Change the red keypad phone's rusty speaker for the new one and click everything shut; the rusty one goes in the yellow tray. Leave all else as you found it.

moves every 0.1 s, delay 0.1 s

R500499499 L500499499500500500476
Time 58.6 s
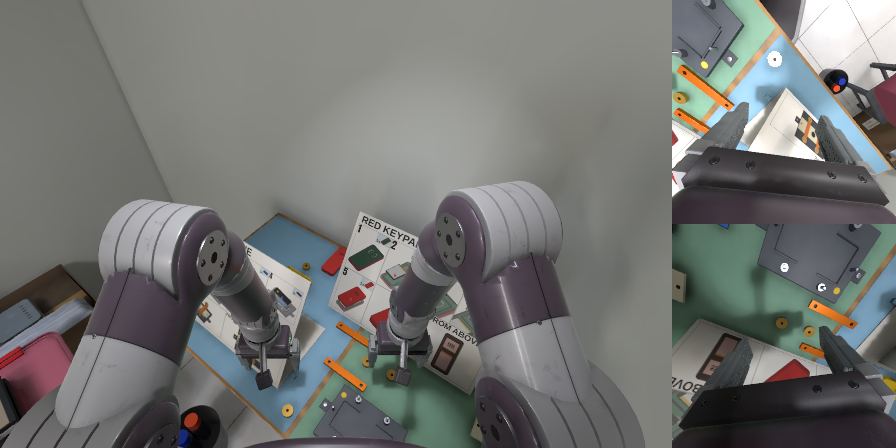C544 R536679324500600499400500501094e540554303 L468680323500600500400500500094e463557300

L501491498
L502477498500499500500
L505464495500496500500
L510455492500491500500
L514452490500487500500
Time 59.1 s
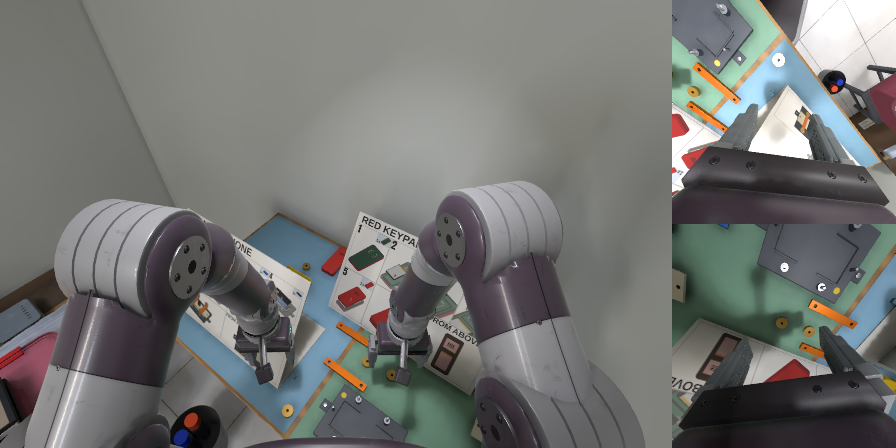C544 R536679324500600499400500501094e540554303 L470668322500600500400500495070e462551292

Re500500499 L517453488500484500500e498476464
L518458487499483500500
L518465488499484500500
L516475490499486500500
L513485491499489500500
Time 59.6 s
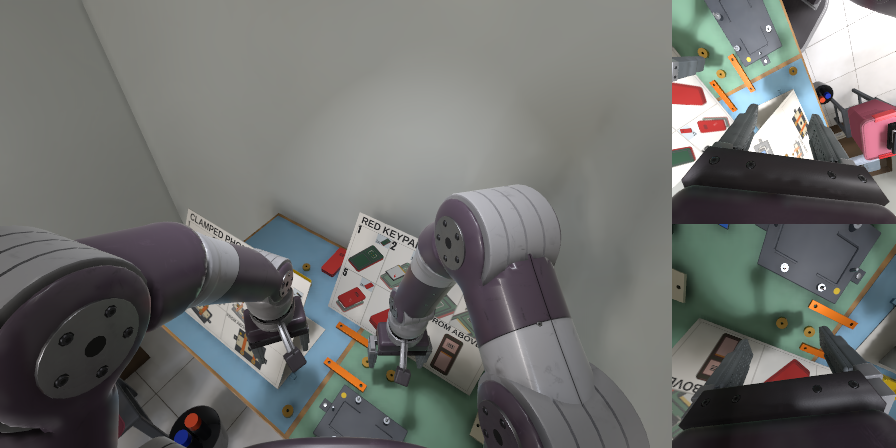C544 R536680324500600499400500501094e540555303 L479647316500600501406500467070e460540273

L508493493499493499500
L503497497
L501499499500499500500
hold
hold
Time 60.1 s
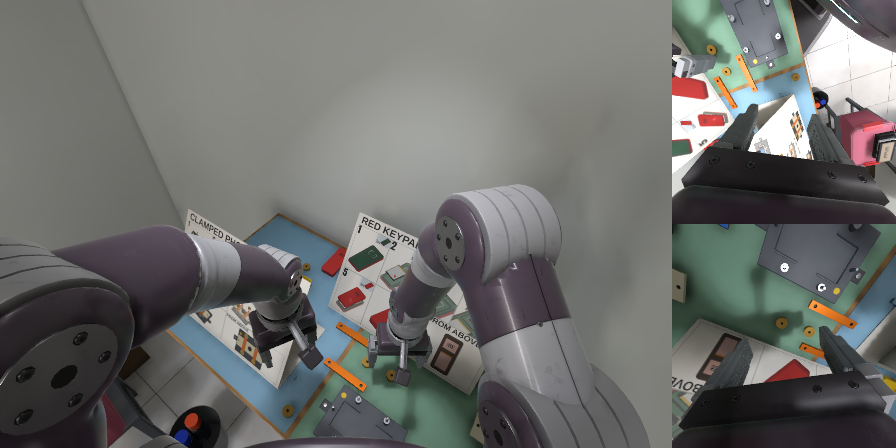C544 R536679324500600499400500501094e540555303 L482644314500600500409500458070e460539269

hold
hold
L500499499
hold
L500499498
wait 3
B500501497
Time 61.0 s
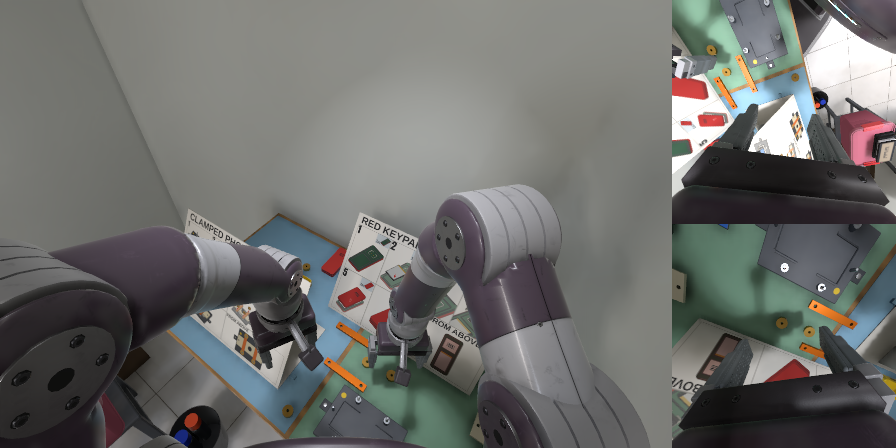C544 R536679324500600499400500501094e540555303 L482644314500600500409500458070e460539269

B500504491
B500507482
B499511472
B499514463
L498499499 B500517456
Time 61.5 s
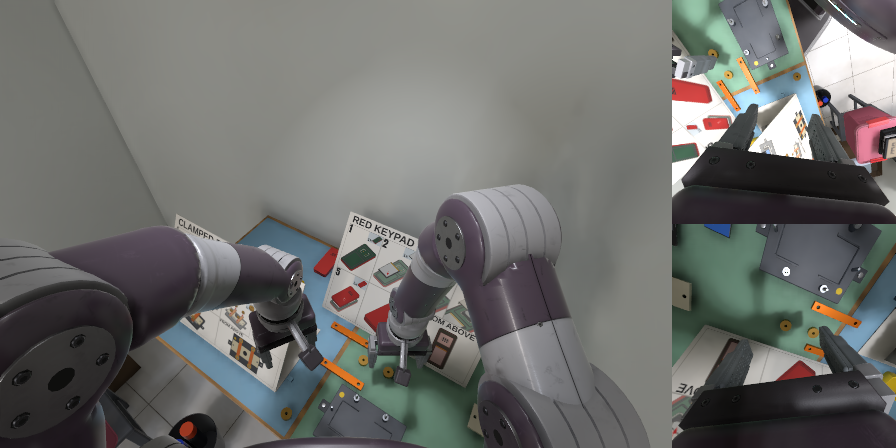C544 R535680324500600499400500501094e539555303 L482644314500600500409500458070e460539268

B500520448
B500523441
B500526435
B500528429
B500529425
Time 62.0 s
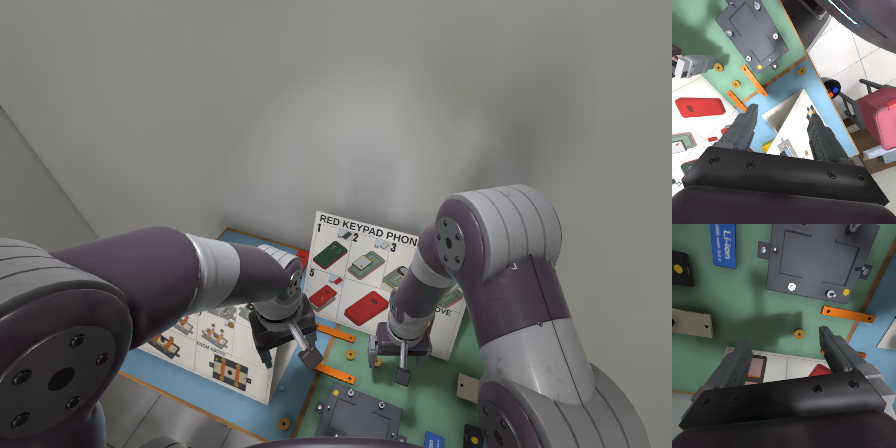C544 R535680324500600499400500501094e539555304 L481644314500600500409500458070e460539268

B500530422
B501531421
B501531420
B500531419
B500531420
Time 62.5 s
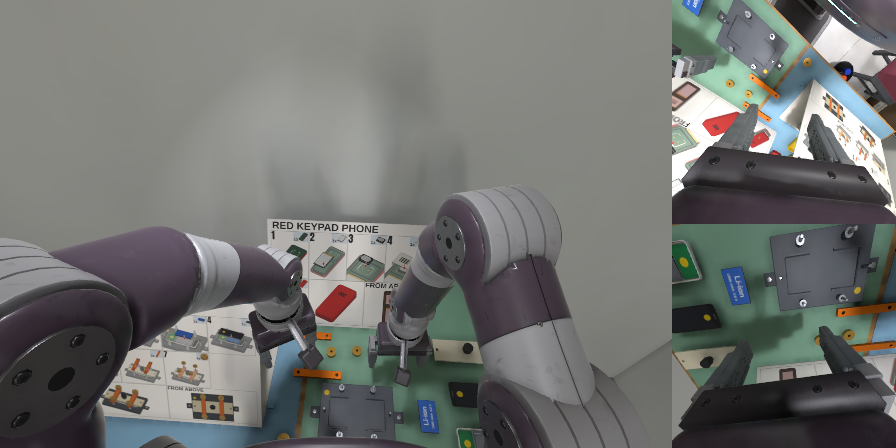C544 R536679324500600499400500501094e540555304 L482644314500600500409500458070e461539268

B500530423
B500529427
B500527432
B500525437
B500522442
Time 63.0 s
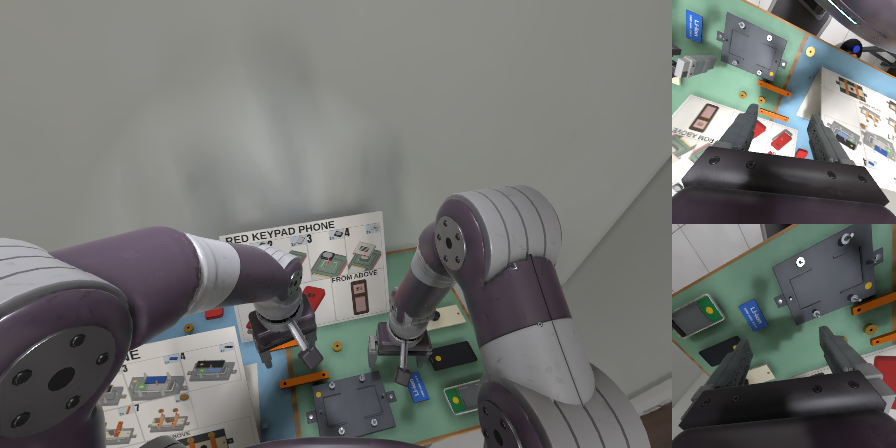C544 R536679324500600499400500501094e540555304 L482644314500600500409500458070e461539268

B500519449
B500516458
B500513466
B500510475
B500507484
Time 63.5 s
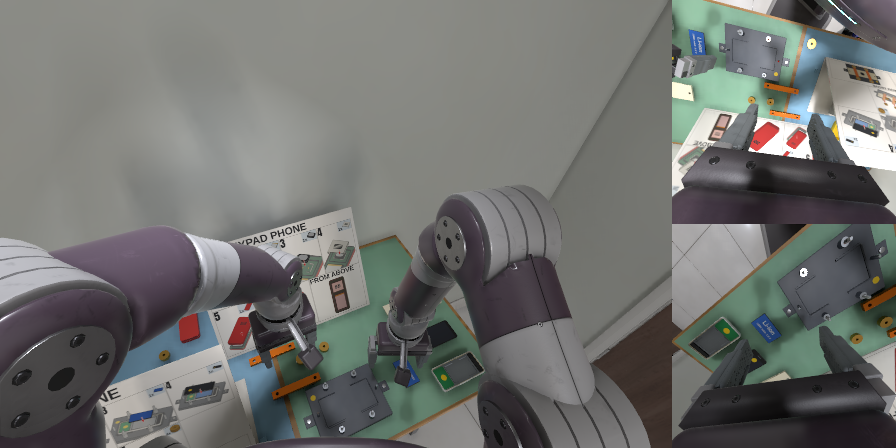C544 R536679324500600499400500501094e540555303 L482644314500600500409500458070e460539268

hold
hold
hold
R497503506504497501481 L496494511
R491507514509494502500e498503501 L487490523e501495513
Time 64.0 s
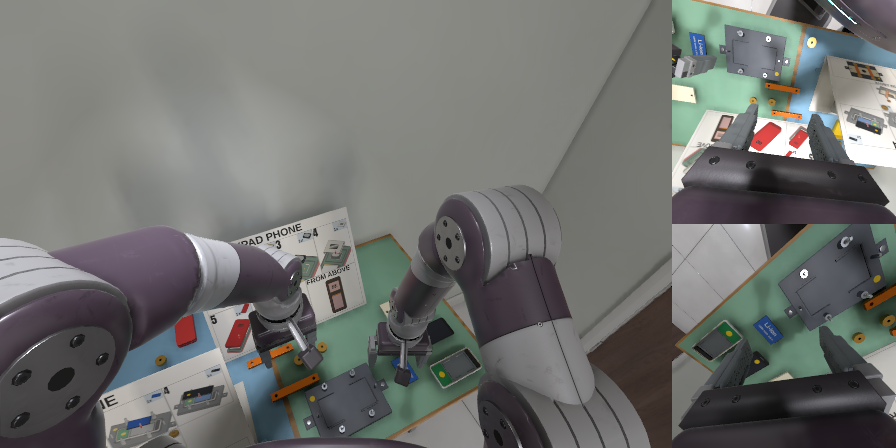C544 R535680325500600500400500500093e539555303 L481644315500600500409500458070e459539269

R486509520512492502500e498504499 L472489527e498494514
R484509524514491503500e492510507 L459491526e497498507
R481508523515490504500e495505505 L451494520e490501508
R478506522516489505500e491511507 L448497514e494500504
R477504519516489505500 L447501510e488502509
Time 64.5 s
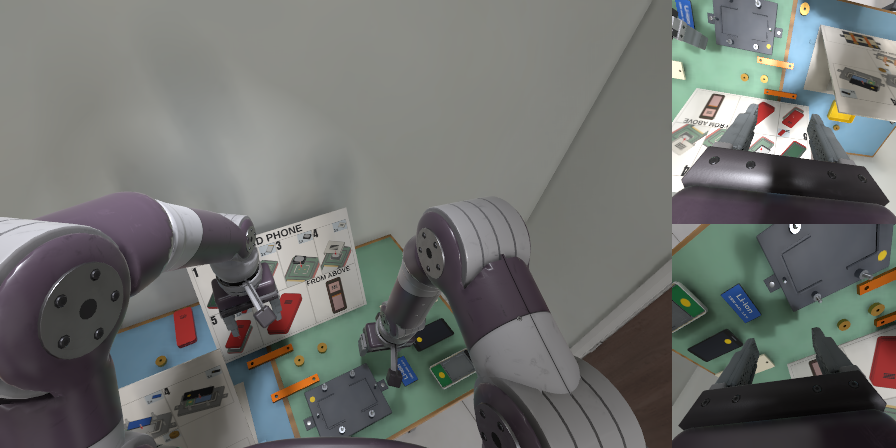C544 R527686336492597523402496483075e536561305 L463640328501600500409501458070e457539274

R477503517516490505500 L446505507e487503512
R475501516516490506500 L446508506e485505515
R474500514515489506500 L447511507e482507518
R473497512515489507500 L448515507e479509521
R473496509515490507500 L450518507e476512523
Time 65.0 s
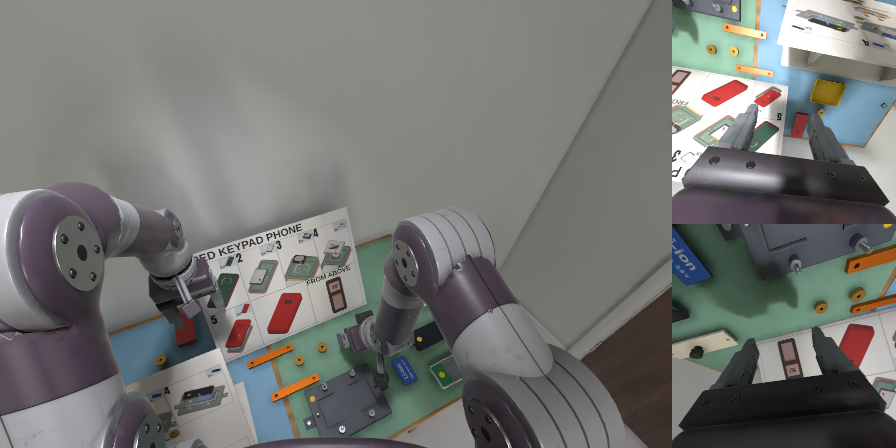C544 R514687346477586546407495463075e531567308 L434644333501600500409501458070e449541282

R473494506515490508500 L452522508e474515526
R473492504515489508500 L455526510
R473491501515490508500 L459531513
R473490499514490509500 L464535515
R473488496514490510500 L469538518
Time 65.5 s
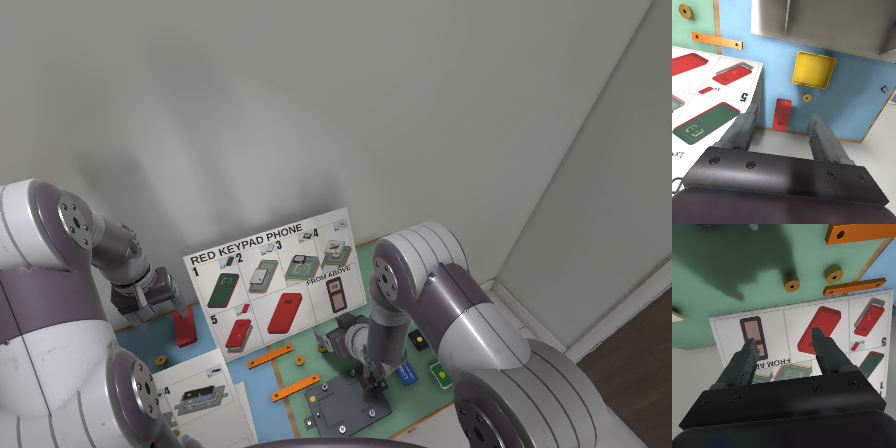C544 R499683349457567561417496445075e527575309 L410659340501600500409501458070e434550296

R474486493514490510500 L475541520
R476485490514491511500 L483543523
R478483488514491511500 L489544524
R479482485514491511500 L495543525
R481481483513491512500 L500540524
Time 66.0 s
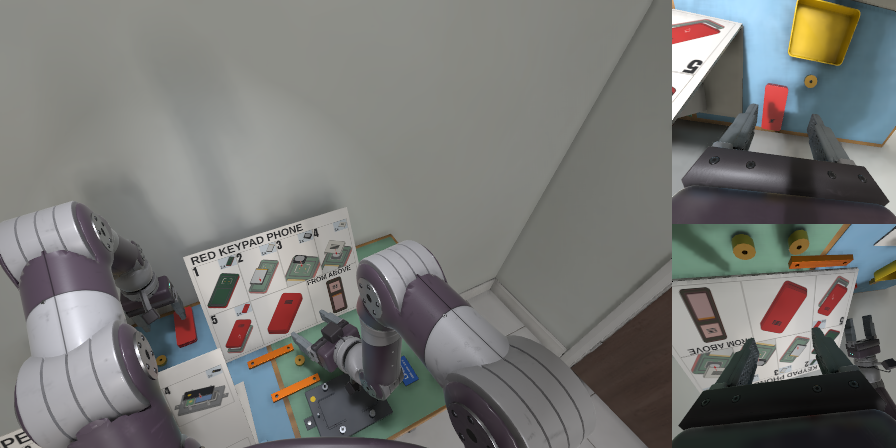C544 R486676344436541565428498431075e522582308 L399683352501600499409500458070e422569312

R483480481513491513500 L502534520
R485479479513492513500 L503526515
R489480478511493513500 L503516508
R492481480510494512500 L502508503
R495484483508495509500 L501503500
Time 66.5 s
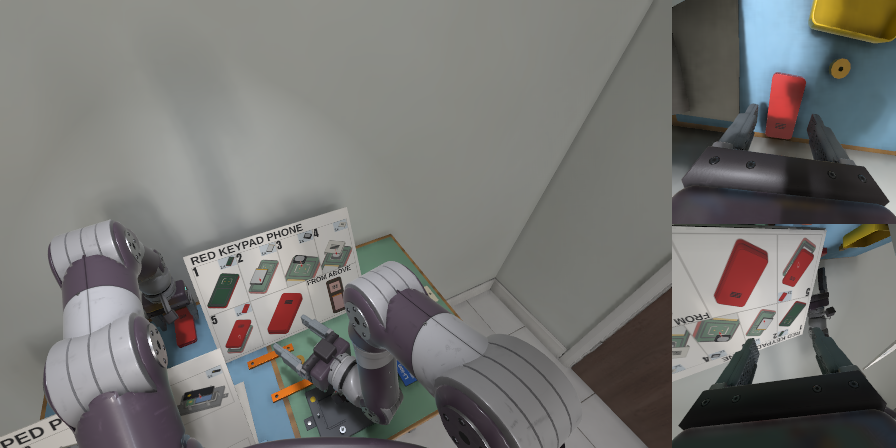C544 R478665334422511561438499421075e519590306 L400697360500600500409500458070e420585321

R497488487506496507500 L501502499500500500500
R499493493
R500498497501499502500
L501499500
hold
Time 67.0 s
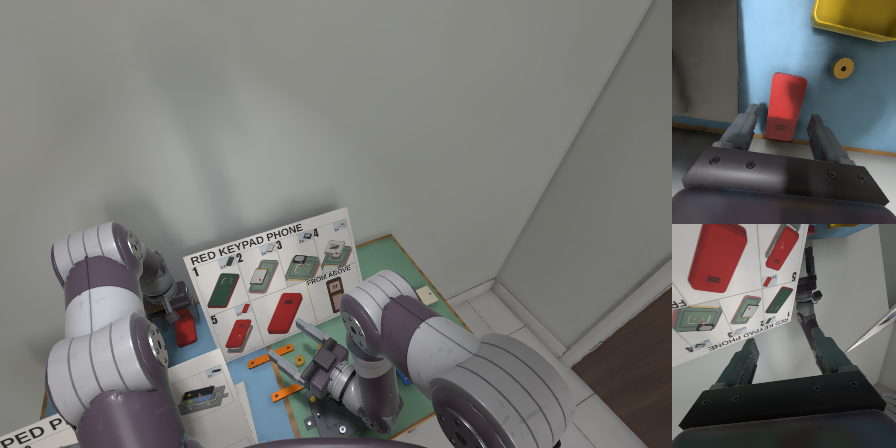C544 R476662330419500558442500419075e517593305 L400699361500600500409500458070e420587322

hold
hold
hold
R502499499
R502498498 L502498499
R502498498
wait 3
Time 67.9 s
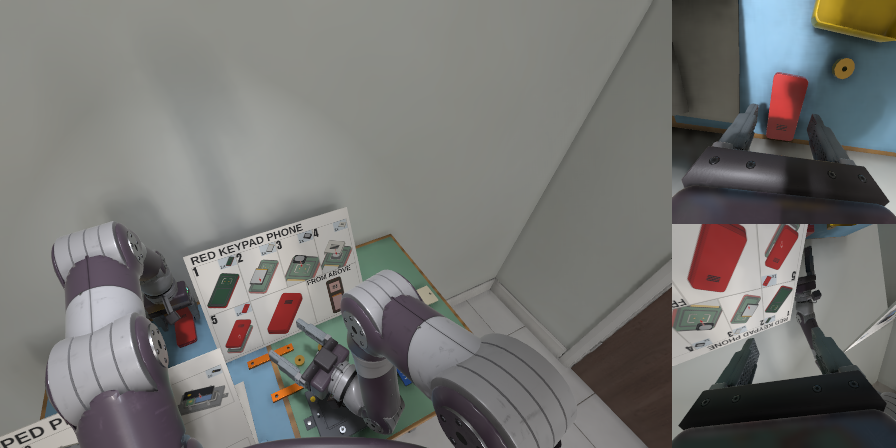C544 R476661330418500558442500418075e518593305 L400698361500600500409500458070e420587322

L500507500500499500489
L500515501500498500487
L500515500
L500510499
L501505499
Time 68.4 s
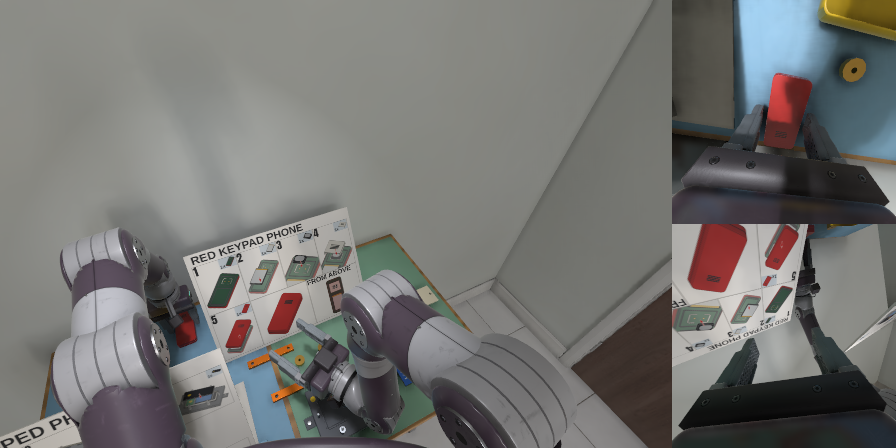C544 R476661330418500558442500418075e518593305 L400704361500600500410500457057e420591323

L501501499
hold
L501499499500500501460
L501499499500500500460
L501499499500500500460
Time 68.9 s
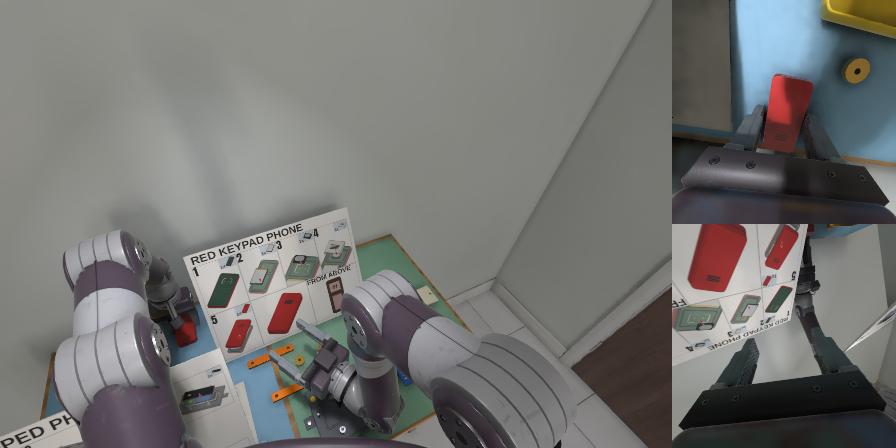C544 R476661330418500558442500418075e518593305 L400705361500600500410500457048e419592324

L501499499500500500490
L501499499500500500490
L501499499500500500490
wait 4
L501495499
L501490498
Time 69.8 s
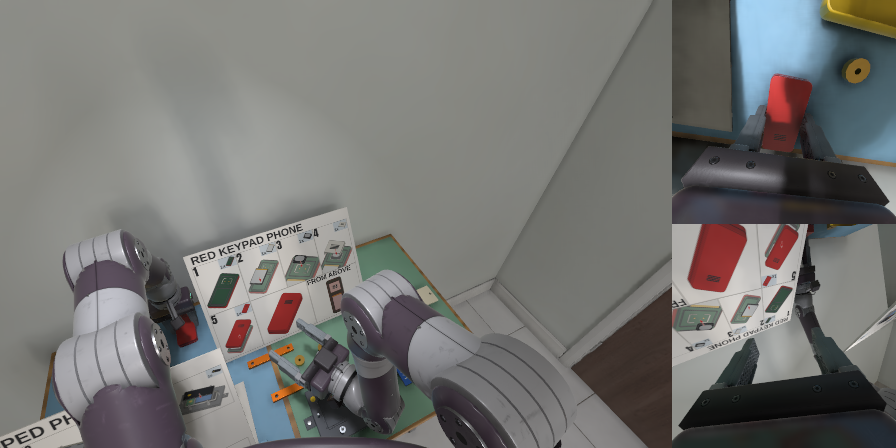C544 R476661330418500558442500418075e518593305 L400705361500600500410500457048e419592323

L500482492
L501474484
L503466476
L504459472
L508456472499499500500
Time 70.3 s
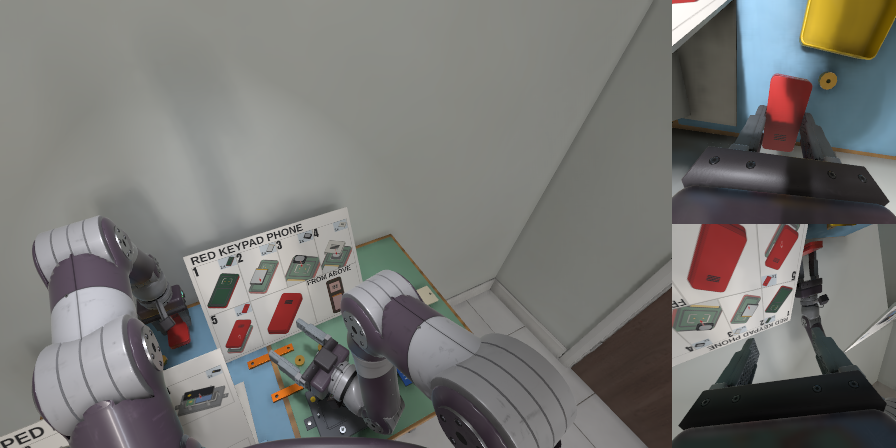C544 R476661330418500558442500418075e518593305 L400692354500600501410500457048e420581318

L512456473499497500500
L517457475499495500500
L522458477499494499500
L527460481499492499500
L533462484499491500500
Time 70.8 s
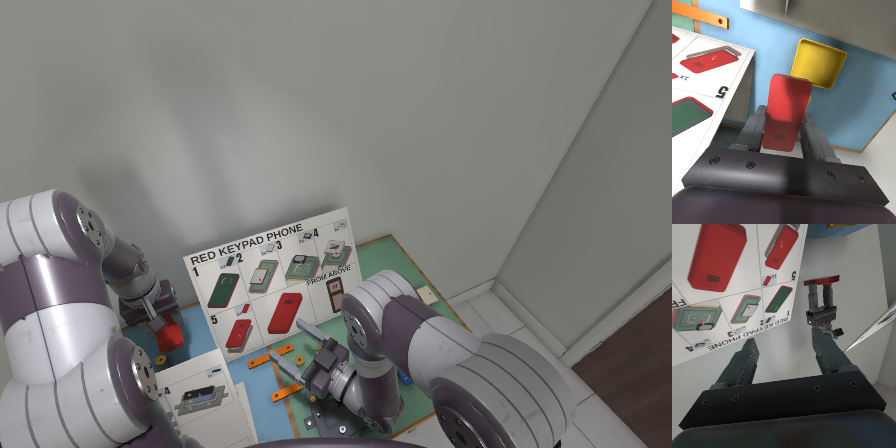C544 R476661330418500558442500418075e518593305 L408669341499600501414500450048e428559304

L539467489499490500500
L544472493499489499500
L547477498499488499500
L550482502500488499500
L551488505500488499500
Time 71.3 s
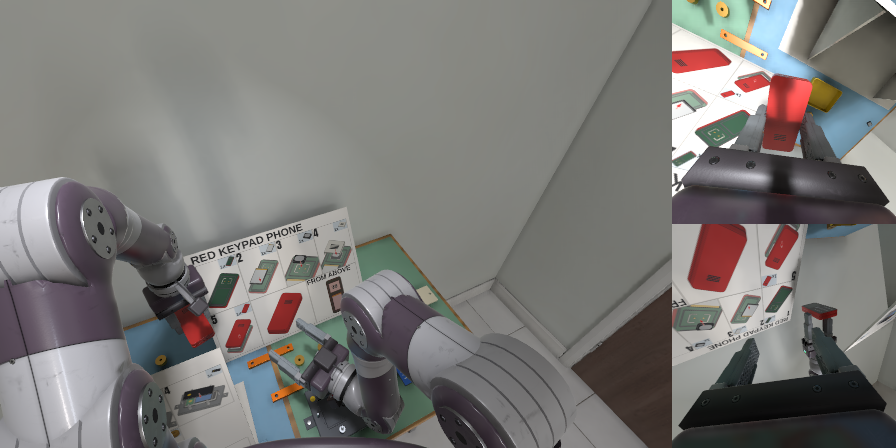C544 R476661330419500558442500419075e517593305 L430654337498600499426498433048e443546293

L551494507500488499500
L549500508500489499500
L545505507500490499500
L537509505500493499500
L527511502
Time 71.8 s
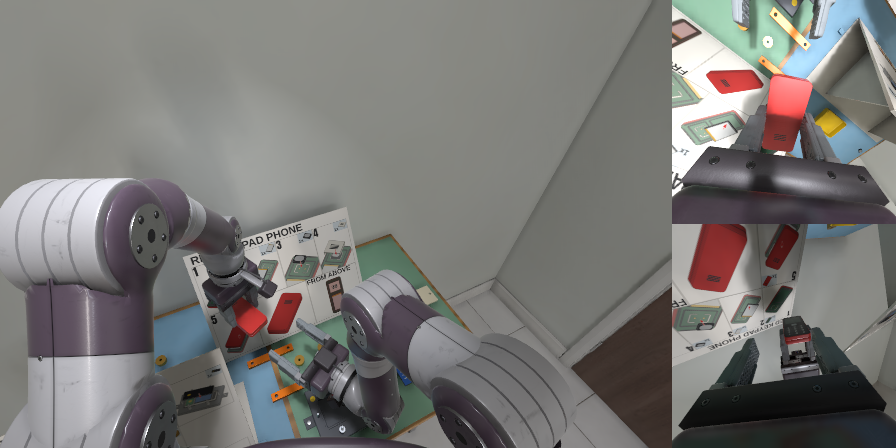C544 R476661330419500558442500419075e517593305 L455654340498600498441498420048e455546293

L515507500501499499500
hold
hold
hold
hold
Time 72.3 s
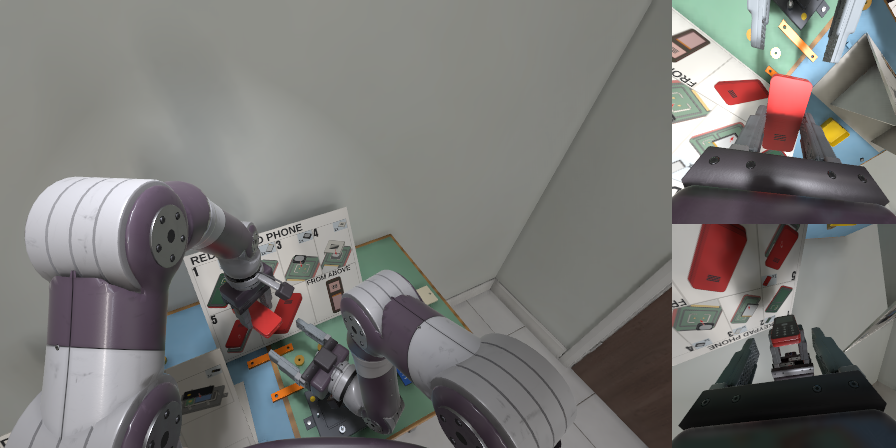C544 R476661330418500558442500418075e517593305 L461657341499600499442499419048e458547295

R489500507499501500495
R476501515499502500491
R469501519499501500500
R467500521 L500499499
R472499519
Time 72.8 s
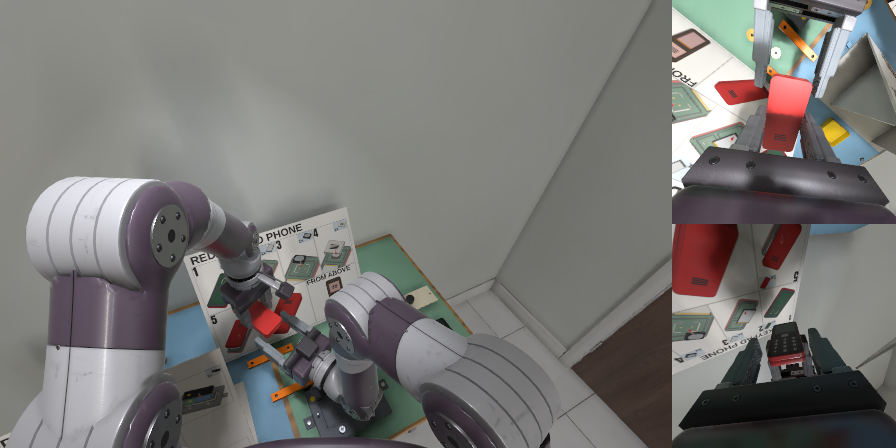C544 R466662338419500559441499419066e512593304 L461657341499600499442499419048e458547296

R479499514499501499494
R488499508
R495499503
R499499500500500500500
hold
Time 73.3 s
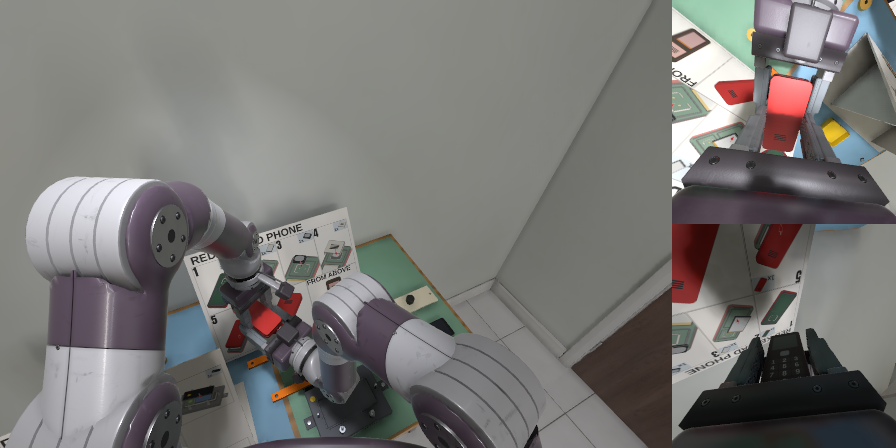C544 R457662344420501560440499420060e508593303 L461657341499600499442499419048e458547295

hold
R501499499500500500460
R501499498500500500460
R501499498500500500460
R501499499500500500490
R501499499500500500490
R500499499500500500490
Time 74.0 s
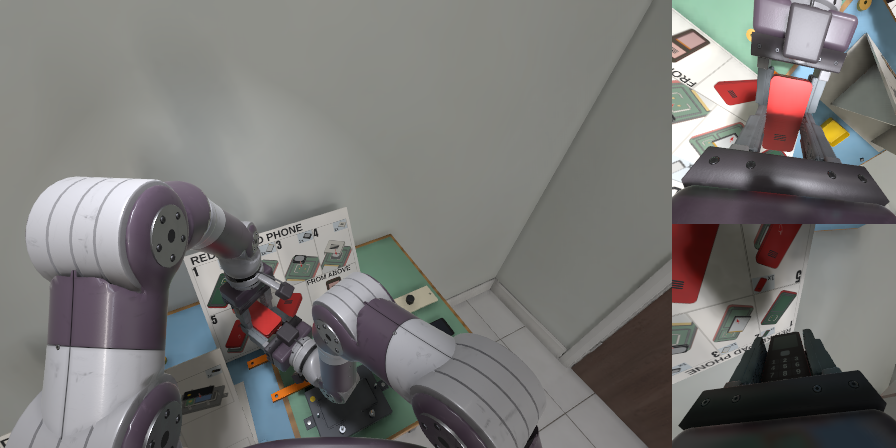C544 R457662344420501560440498420052e508593303 L461657341499600499442498419048e458547296

hold
hold
R501499498
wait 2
L501497500
L501495500
L501493499
L501491499
L501489499
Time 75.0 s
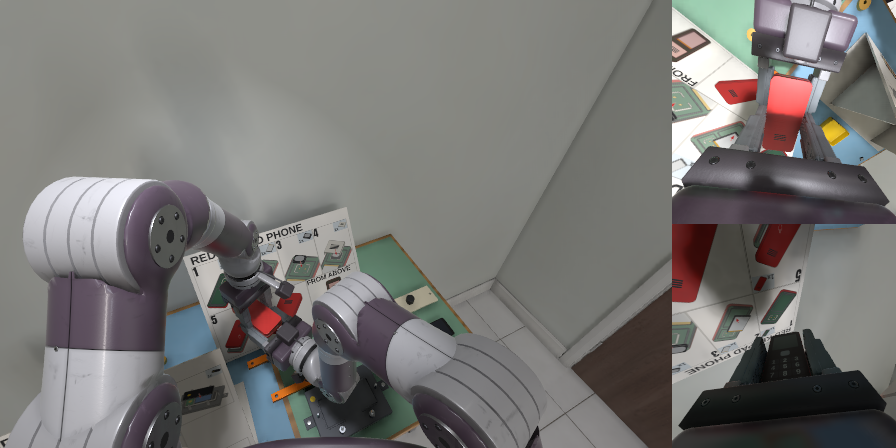C544 R457662343420501560440498420052e508593303 L461656341499600499442499419048e458547295

L499488499
L488488498500501500500
L476490498500503500500
L463494498499506500500
L453499498499508501500
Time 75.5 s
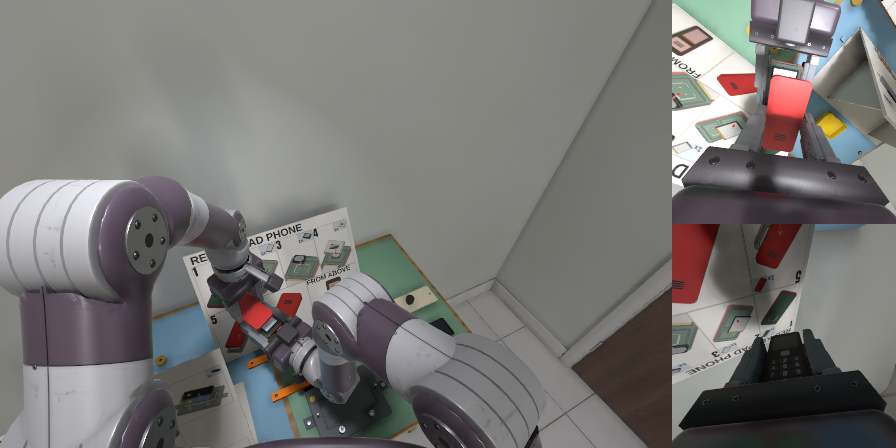C544 R457662343420501560440498420052e508593303 L455650341500600499440499420048e455544291

L448503499500509501500
L448506498501509501500
L449510497500509502500
L450512498500509502500
L451515498500509502500
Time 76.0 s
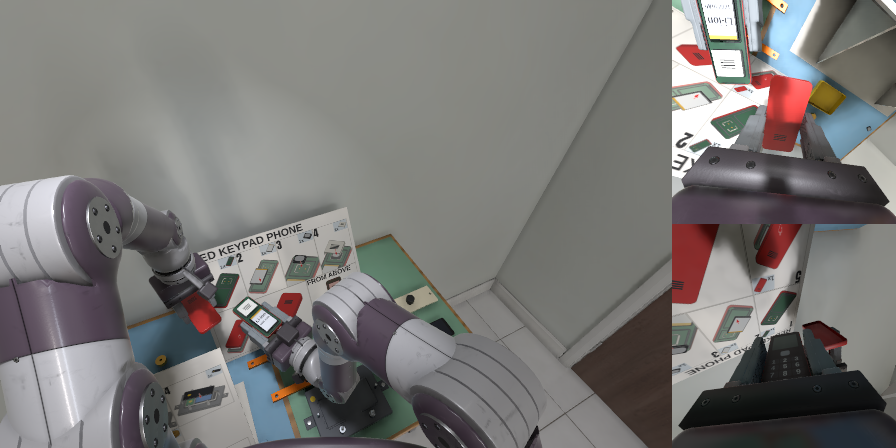C544 R457662343420501560440498420052e509593303 L428652341500600499428500431048e444547293

L451518498500509502500
L452521498500509501500
L454523498500509501500
L456526498501508502500
L459530498501507502500
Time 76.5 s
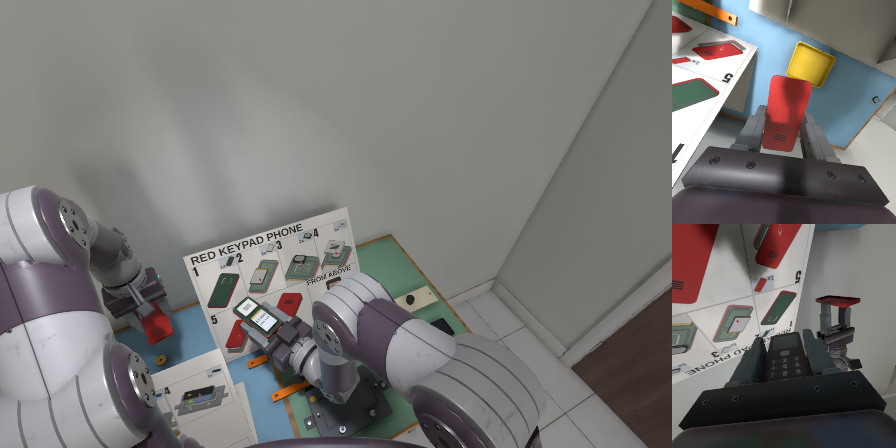C544 R458662343420501560440498420052e509593303 L402663341500600499417500444048e428556300

R501499499 L462534498500507501500
L465537498500507501500
L470541498501506502500
L476544498501505502500
L482545499
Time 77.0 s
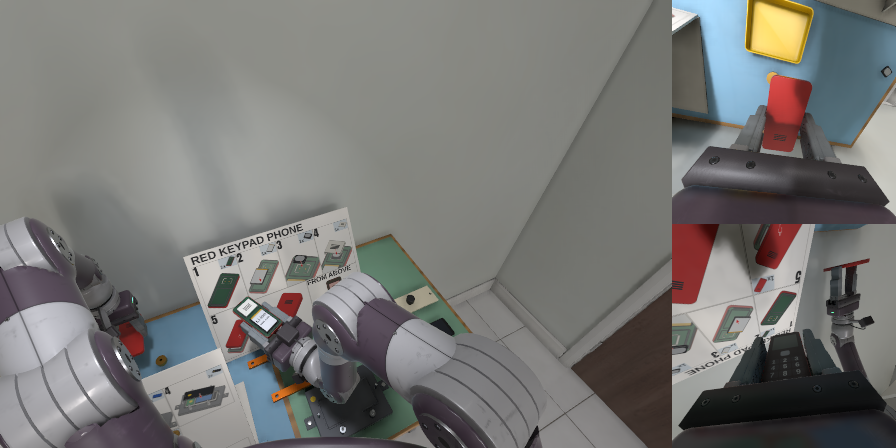C544 R458662343420501560440498420052e509593303 L382682341500600500411500455048e412572306

L488543499
L494537499
L498530499
L500519499
L501511499
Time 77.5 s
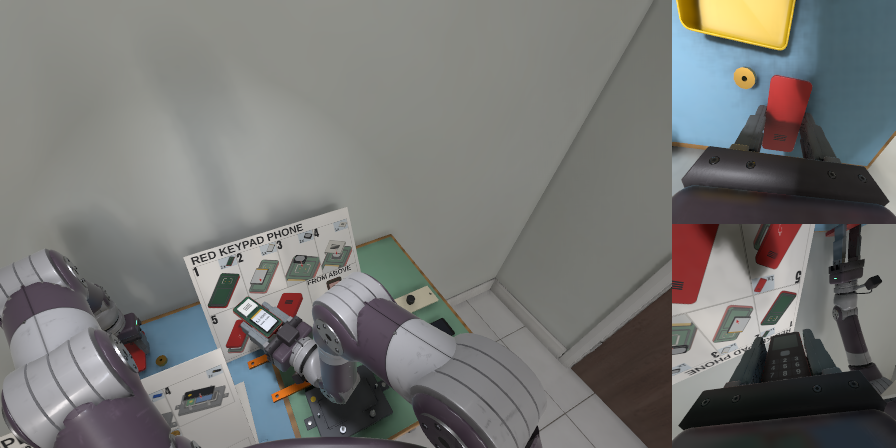C544 R458662343420501560440498420052e509593303 L375704341499600500410499457048e405590310

L502505499
L501502499500500500510
hold
hold
hold
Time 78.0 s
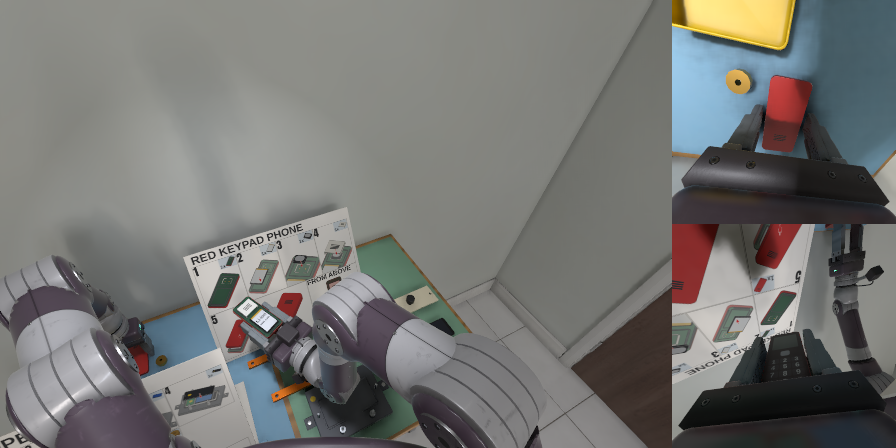C544 R458662343420501560440498420052e509593303 L375707341499600500410499457058e404593311

hold
hold
L501493499
L502486499500500500488
L504477499
L508470499
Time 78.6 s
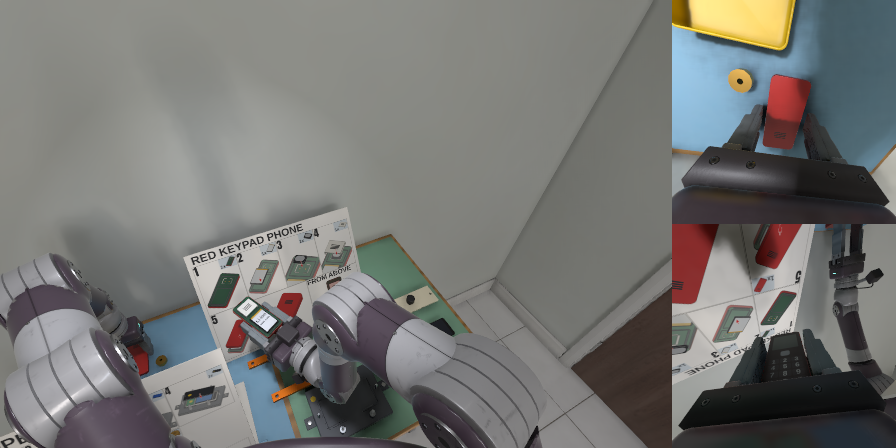C544 R458662343420501560440498420052e509593303 L376705341499600500410499457050e404591311

L515462500500499500500
L523457501500497500500
L531457501500494499500
L536459501500493499500
L539462501500493499500
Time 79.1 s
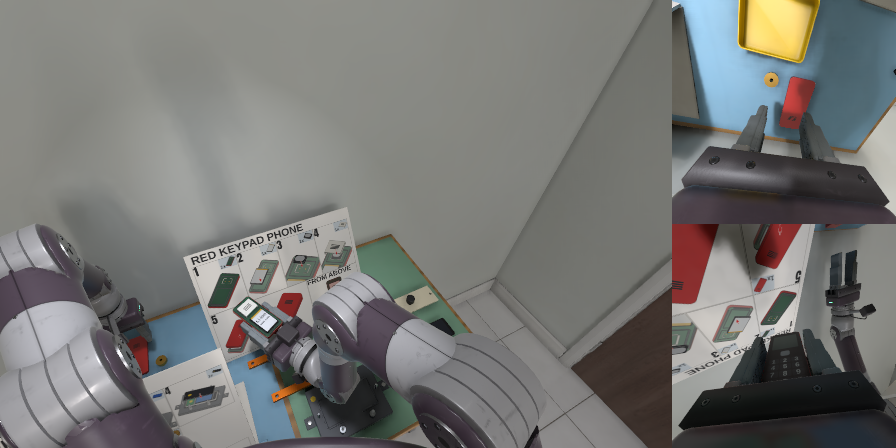C544 R458662343420501560440498420052e509593303 L385685341498600501412499452046e414573307

L541465502499492499500
L543468502499492499500
L545469502500492499500
L547470502500492499500
L547472501500491498500
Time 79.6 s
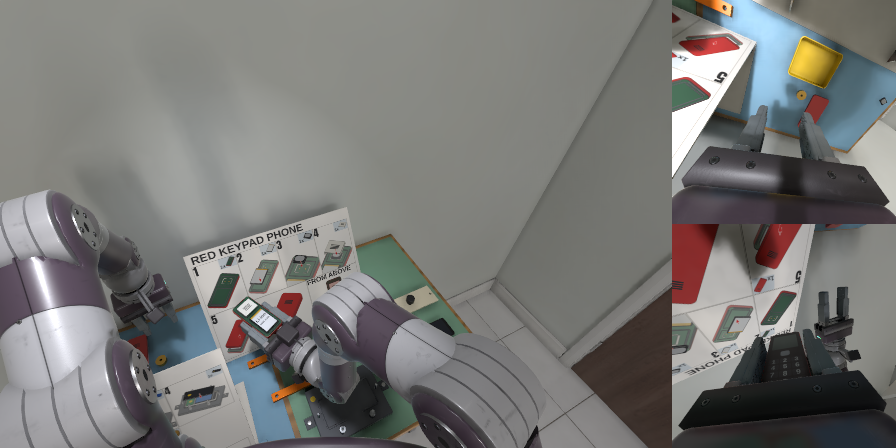C544 R457662343420501560440498420052e509593303 L407667342498600500420499440046e430557302

L548474502500491498500
L549476502500491499500
L550478502500491499500
L551481502499491498500
L549485502499491498500
